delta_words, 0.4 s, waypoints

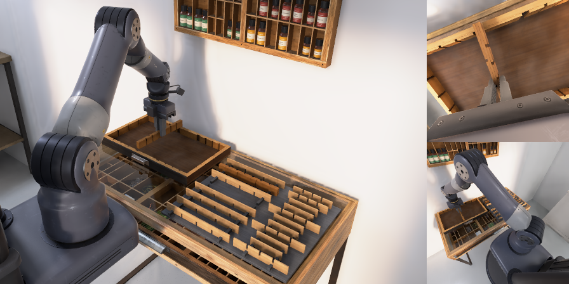R -168 720 1277, 1 100 0, 78 -1 -63, 11. Base. Camera 780, 1 51 86, 100 -3 0

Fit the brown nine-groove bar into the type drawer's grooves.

R left 4 down 2 away 5 ccw 1 close 11 B500500500
